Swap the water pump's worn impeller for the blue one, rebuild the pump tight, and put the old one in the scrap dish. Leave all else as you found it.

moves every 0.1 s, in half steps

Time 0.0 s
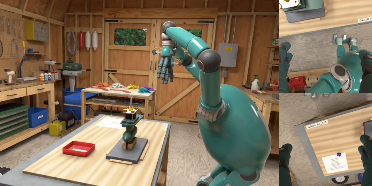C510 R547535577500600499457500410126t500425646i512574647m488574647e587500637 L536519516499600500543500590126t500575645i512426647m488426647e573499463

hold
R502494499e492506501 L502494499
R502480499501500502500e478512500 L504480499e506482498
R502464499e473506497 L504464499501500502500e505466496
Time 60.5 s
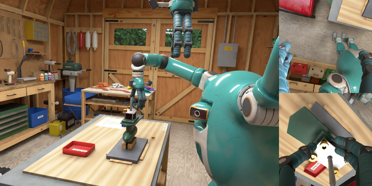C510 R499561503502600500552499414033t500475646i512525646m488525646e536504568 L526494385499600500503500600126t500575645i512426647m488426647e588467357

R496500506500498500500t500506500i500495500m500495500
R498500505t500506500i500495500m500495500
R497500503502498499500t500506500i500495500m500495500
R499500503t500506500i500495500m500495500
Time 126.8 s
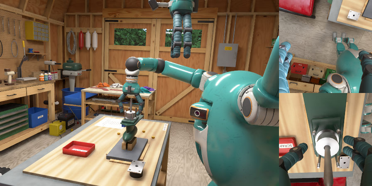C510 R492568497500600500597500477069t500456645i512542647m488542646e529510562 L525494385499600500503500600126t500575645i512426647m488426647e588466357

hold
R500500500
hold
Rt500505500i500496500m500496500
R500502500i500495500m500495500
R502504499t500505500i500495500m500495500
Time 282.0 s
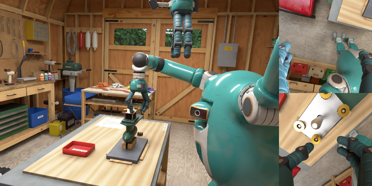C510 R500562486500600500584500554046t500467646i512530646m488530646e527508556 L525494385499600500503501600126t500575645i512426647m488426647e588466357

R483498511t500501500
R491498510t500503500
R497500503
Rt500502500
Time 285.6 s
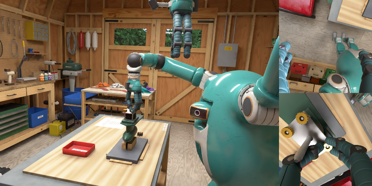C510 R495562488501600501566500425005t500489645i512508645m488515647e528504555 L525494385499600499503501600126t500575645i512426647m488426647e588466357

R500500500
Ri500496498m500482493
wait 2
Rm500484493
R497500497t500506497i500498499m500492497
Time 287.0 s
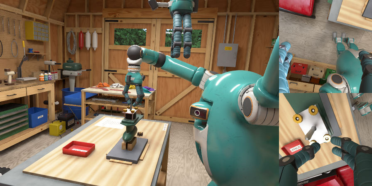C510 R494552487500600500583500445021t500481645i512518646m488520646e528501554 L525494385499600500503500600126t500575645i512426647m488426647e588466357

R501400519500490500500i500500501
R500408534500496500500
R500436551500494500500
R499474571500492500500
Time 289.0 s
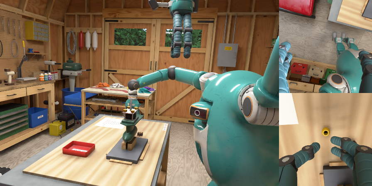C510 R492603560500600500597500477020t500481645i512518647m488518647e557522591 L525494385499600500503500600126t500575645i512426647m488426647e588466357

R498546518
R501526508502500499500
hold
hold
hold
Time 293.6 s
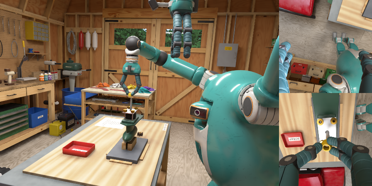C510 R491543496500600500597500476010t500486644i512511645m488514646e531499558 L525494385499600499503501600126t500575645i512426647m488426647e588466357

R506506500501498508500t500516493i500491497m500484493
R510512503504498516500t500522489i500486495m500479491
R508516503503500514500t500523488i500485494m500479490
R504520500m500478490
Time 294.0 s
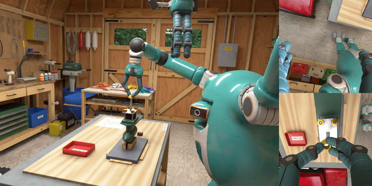C510 R492545497492600502597509477003t500491643i512509646m488513646e533499560 L526494385499600500503500600126t500575645i512426647m488426647e588466357

R500524500i500483491m500480491
R496530500t500516492m500480491
R496544500
R496562500
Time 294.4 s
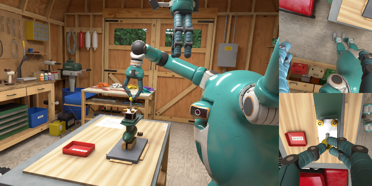C510 R492547497490599501597510477002t500493641i512510646m488514646e533500561 L526493385499600500503501600126t500575645i512426647m488426647e588466357

R496578500501500497500
R494502500500500500500 L491502499
R492502501
R491506499
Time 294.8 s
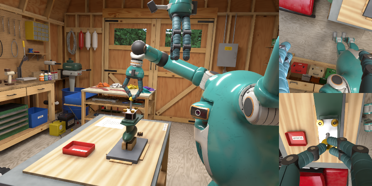C510 R492547497490599501597510477002t500494640i512511646m488514646e533500562 L525495385500600499503501600126t500575645i512426647m488426647e587466357

hold
hold
hold
R496504500
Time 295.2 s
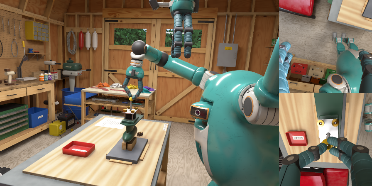C510 R492547497489599501597511477002t500494641i512512646m488515647e533500562 L526494385499600500503501600126t500575645i512426647m488426647e588466357

R498504501
R498502501
R498502501t500510495i500488494m500486494
Rt500503499i500497499m500497499
R498502501t500499500i500502500m500501500
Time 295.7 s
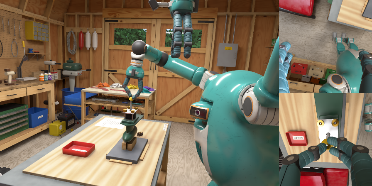C510 R492547497489599501597511477002t500494641i512511646m488515647e533500562 L525494385499600500503501600126t500575645i512426647m488426647e588466357

Rt500498500i500503500m500502500
R498502501t500497500i500504500m500503500
Rt500494501i500507500m500505500
R500502500t500489503i500508500m500505500
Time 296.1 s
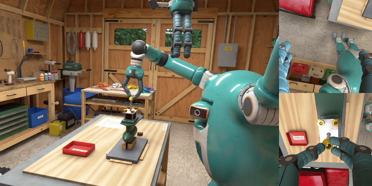C510 R492547497489599501597511477010t500490641i512516646m488519647e533500562 L525494385499600500503501600126t500575645i512426647m488426647e588466357

Rt500490503i500505500
Rt500492503m500501500
hold
hold
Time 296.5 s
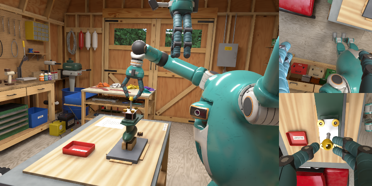C510 R492547497489599501597511477025t500480645i512521646m488522647e533500562 L525494385499600500503501600126t500575645i512426647m488426647e588466357

R499502498500500506500i500499500m500498499
R501504497501500513500
R504506499503500518500m500499500
R504506499504500522500
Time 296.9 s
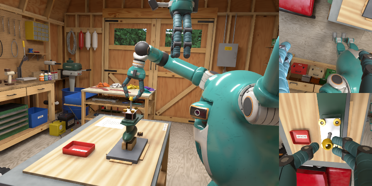C510 R492548496480598502595519477024t500479645i512520646m488520646e534500563 L525494385499600500503501600126t500575645i512426647m488426647e588466357

R502506499503500520500
R502504499501500513500
R500504500500500506500
R500502500
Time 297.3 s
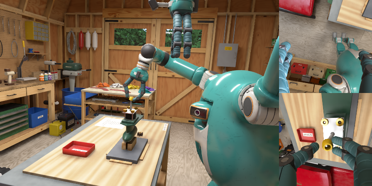C510 R492548496470595503593530477024t500479645i512520646m488520647e535499565 L525494385499600500503500600126t500575645i512426647m488426647e588466357

hold
hold
R500500500500498500500t500505500i500496500m500495500
hold
R501502502t500505500i500496500m500495500
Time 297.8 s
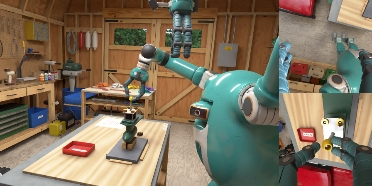C510 R492548496470595503593530478018t500482645i512518646m488518647e536499565 L525494385499600500503501600126t500575645i512426647m488426647e588466357

Rt500505500i500496500m500499500
Rt500505500i500496500
R498500501t500502500i500501500
Rt500505498i500496499m500494498
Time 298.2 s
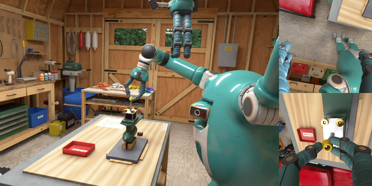C510 R492548496470595503593530478014t500486646i512516647m488517647e536499565 L525494385499600500503500600126t500575645i512426647m488426647e588466357

Rt500510495i500491496m500489496
Rt500512494i500488495m500487495
Ri500489496
Rt500512494m500487495
Rm500487496
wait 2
R498500501500500494500t500513494i500489496
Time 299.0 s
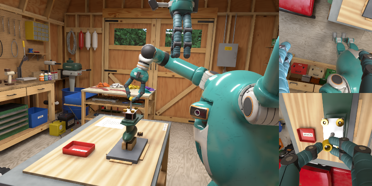C510 R492549496470595503593530478010t500487645i512514646m488515647e536499565 L525494385499600500503501600126t500575645i512426647m488426647e588466357

R496498501499500485500m500487495
R496498500498500477500
R494498500498500473500m500486495
R494498500497500469500
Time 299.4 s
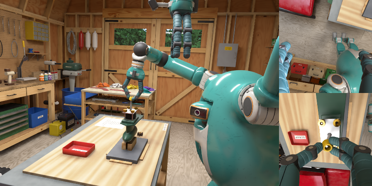C510 R492548496488599502597512478010t500488644i512514646m488515647e533500562 L525494385499600500503501600126t500575645i512426647m488426647e588466357

R494498500496500472500
R494498500496500478500
R496500501499500485500
R498500501499500492500
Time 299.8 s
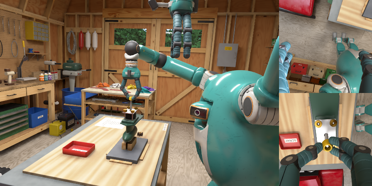C510 R491548497503600500597497477010t500488644i512514646m488515647e530502559 L525494385499600499503501600126t500575645i512426647m488426647e588466357

hold
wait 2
R500504500
R500510500
R500514500499502498500e502500499
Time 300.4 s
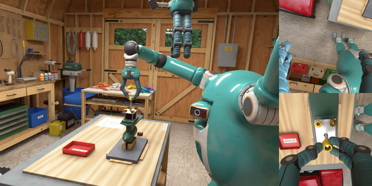C510 R491549497503600499597497477010t500488644i512514646m488515647e530502558 L525494385499600500503500600126t500575645i512426647m488426647e588466357

R500518500
R500518500499500498500
R500520500
R500514500
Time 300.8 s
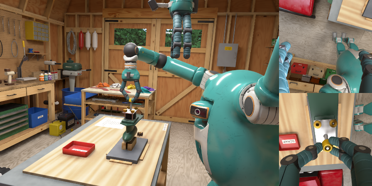C510 R491551497504600499597495477010t500487644i512514646m488515647e530503559 L525494385499600499503501600126t500575645i512426647m488426647e588465357

hold
hold
hold
R500522500t500515493i500488495m500486494
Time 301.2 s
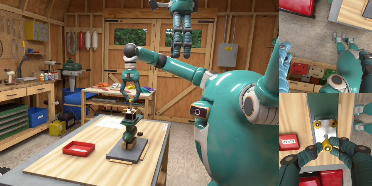C510 R491551496504600499597496477010t500487644i512514646m488515647e530503559 L525494385499600500503501600126t500575645i512426647m488426647e588465357

R500538500t500516493i500487495m500485494
R500546500
R500544500i500487495m500485494
R500538500
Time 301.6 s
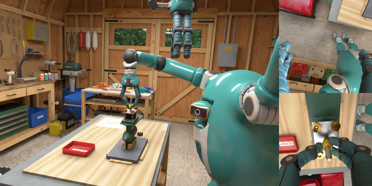C510 R491559497504600499597495477009t500487644i512514646m488514646e530506560 L525494385499600500503501600126t500575645i512426647m488426647e588465357

R500532500
R500528500
R500526500
R500520500
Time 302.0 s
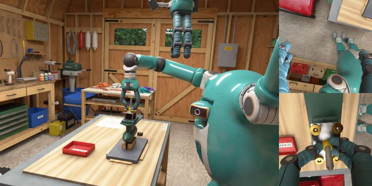C510 R491563497504600499597496477009t500488644i512514646m488515646e530508560 L525494385499600500503501600126t500575645i512426647m488426647e588465357

hold
hold
R500508500t500508497i500493498m500492497 L498500501
R500502500501498497500t500499500i500499500m500499500
R500500500t500498500i500501500m500501500
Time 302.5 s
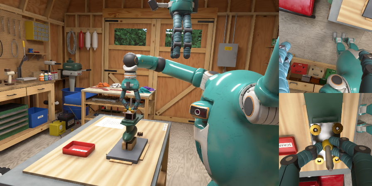C510 R491562496505600499597495477011t500487645i512514646m488515647e529508560 L525494385499600500503501600126t500575645i512426647m488426647e588465357

R500500500499500498500t500498500i500503500m500502500
R500498500t500498500i500503500m500503500
R500494500
hold
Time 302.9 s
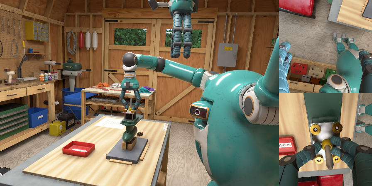C510 R491562496505600499597494477017t500484645i512517646m488518647e529508560 L525494385499600499503501600126t500575645i512426647m488426647e589465357

Rt500498500
Rt500497500
Ri500501500
Rt500498501
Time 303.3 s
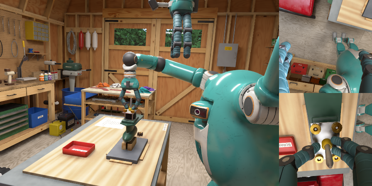C510 R491561496505600499597494477021t500481645i512518646m488519647e529508560 L525494385499600500503501600126t500575645i512426647m488426647e589465357

hold
Rt500504501i500496501m500495500
Rt500505500i500496500
Rt500506500i500495500m500495500
Rt500506500i500494500m500499500
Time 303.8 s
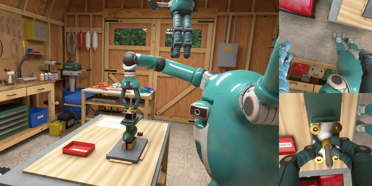C510 R491561496505600499597494477014t500485646i512516647m488516647e529508560 L525494385499600500503501600126t500575645i512426647m488426647e589465357

Rt500501499i500499499m500498499
Rt500512494i500491496m500489496
Rt500521489i500484492m500482492
Rt500521489i500483493m500482492
hold
R500502500t500525486i500481491m500479490
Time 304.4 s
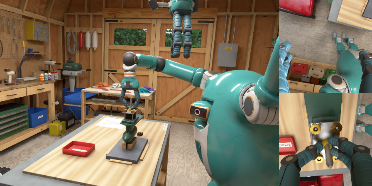C510 R491561496505600499597494477008t500488644i512512646m488513646e529508560 L525494385499600500503501600126t500575645i512426647m488426647e589465357

R500508500t500526485i500480491m500478490
R500514500t500524487i500482492m500480491
R500518500t500519490i500484493m500483493
R500520500t500516492i500486494m500485494
Rt500513495i500489496m500488496
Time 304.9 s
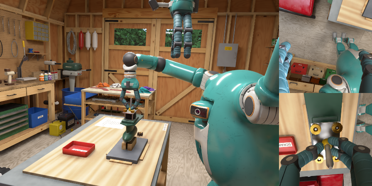C510 R491562496505600499597495477007t500488644i512513646m488513646e529508560 L526494385499600500503501600126t500575645i512426647m488426647e589465357

Rt500509496i500492497m500491497
Rt500506499i500496499m500495499
hold
R500512500t500503499i500497499m500497499
R500504500t500501500i500499500m500499500
R500500500t500499499i500501500m500501500
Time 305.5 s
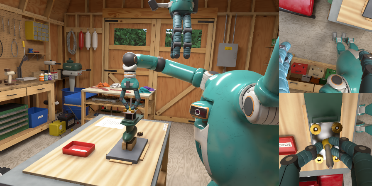C510 R491562496506600499597494477010t500487645i512514646m488514646e529508560 L525494385499600499503501600126t500575645i512426647m488426647e588465357

Rt500498500i500502500m500502500
R500492500t500496500i500504500m500503500
R501472502t500491500i500508500m500508500
R508462521t500489500i500510500m500510500
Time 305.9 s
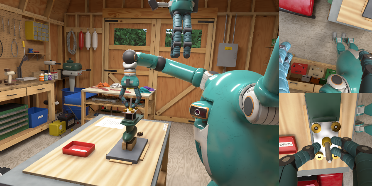C510 R491558497505600499597495477022t500480645i512520646m488520646e530507559 L525494385499600500503501600126t500575645i512426647m488426647e588465357

R518470553
R527488582501500502500t500495501
R531510597
R532528599501500502500
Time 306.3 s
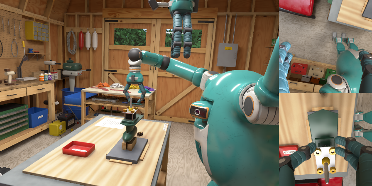C510 R497557515504600499597496477035t500473645i512526646m488526646e539506572 L525494385499600500503500600126t500575645i512426647m488426647e589465357

R531542597
R529556592501500502500e569514561
R527568586e568514553
R523578577501502502500i500500501
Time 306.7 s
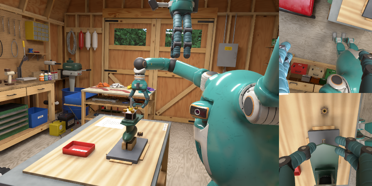C510 R503569535503600499597497477036t500473646i512526646m488526646e554509586 L525494385499600500503500600126t500575645i512426647m488426647e589465357

R521586567501502504500
R517598556
R512602543501500502500
R508600531501500502500
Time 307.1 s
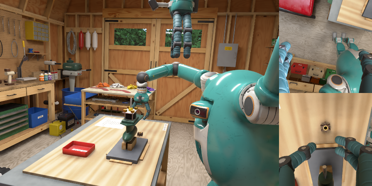C510 R506590546501600500597499477036t500473646i512526647m488526646e562515593 L525494385499600500503500600126t500575645i512426647m488426647e589465357

R506596521
R504580509501500502500
R501558504
R501534502
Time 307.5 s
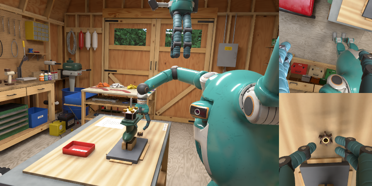C510 R507606548500600500597500477036t500473646i512526647m488526646e562522593 L525494385499600500503501600126t500575645i512426647m488426647e589465357

R500516500e495500498
hold
hold
hold
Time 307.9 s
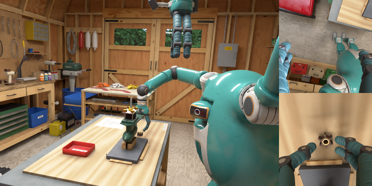C510 R507607548500600500597500477036t500473646i512526647m488526646e561522593 L525494385499600499503501600126t500575645i512426647m488426647e589465357

R497506497500510500500
R496512495500520500500
R495518493500528500500
R498520494500530500500
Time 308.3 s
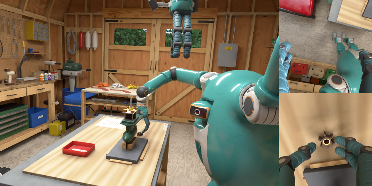C510 R506610547500600500592500461036t500473646i512526647m488526646e560523593 L525494385499600500503501600126t500575645i512426647m488426647e589465357

R499526496500520500500
R499526498
R499516498
hold
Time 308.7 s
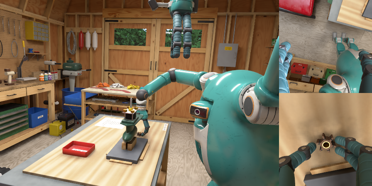C510 R506614547500600500590500456036t500473646i512526647m488526646e558526592 L525494385499600500503501600126t500575645i512426647m488426647e588465357

hold
R501502502t500504500i500495500m500497501
Rt500505500i500494500m500496501
R500502500499500498500t500505500i500494500m500495500
Rt500505500i500494500m500494500
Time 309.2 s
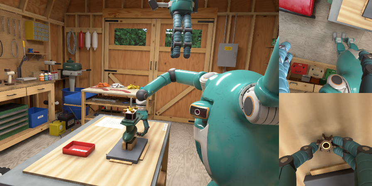C510 R506614547500600500590500456026t500478646i512520647m488522647e558526592 L525494385499600500503501600126t500575645i512426647m488426647e589465357

R500500500t500505500i500494500m500494500
Rt500505500i500494500m500495500
Rt500505500i500494500m500494500
Rt500500499i500499499m500494500
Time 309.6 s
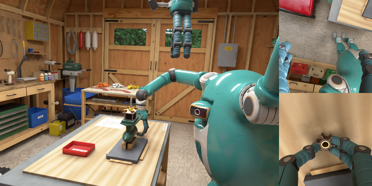C510 R506614547500600500590500456017t500482646i512517648m488515647e558526592 L525494385499600500503501600126t500575645i512426647m488426647e589465357

Rm500494500
Rm500494500
Rt500508498i500493498m500497498
Rt500515496i500489497m500493497
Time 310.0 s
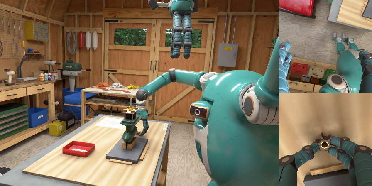C510 R506614547500600500590500456015t500482645i512516647m488512647e558526592 L525494385499600500503501600126t500575645i512426647m488426647e588465357

Rt500519493i500486495m500489494
Ri500486495
Rm500487494
R500496500
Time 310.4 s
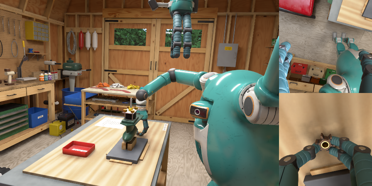C510 R506614547501600500590500456013t500484645i512515647m488513646e558526592 L525494385499600500503501600126t500575645i512426647m488426647e588465357

R500480500
R500458500
R502430499
R500410500
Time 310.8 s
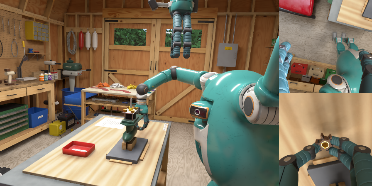C510 R506603547500600500590500456013t500484645i512515647m488513646e560522593 L525494385499600500503501600126t500575645i512426647m488426647e588465357

R500396500500498500500
R501390502
R503388501e517454500
R502386499e514456497
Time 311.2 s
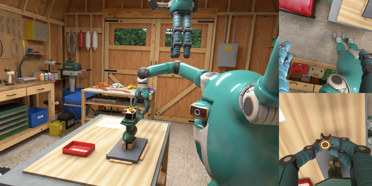C510 R506579547500600500590500457013t500484645i512515647m488513646e564513593 L525494385499600499503501600126t500575645i512426647m488426647e588465357

R500388500e509464495
R498386501
R500390500
R500390500
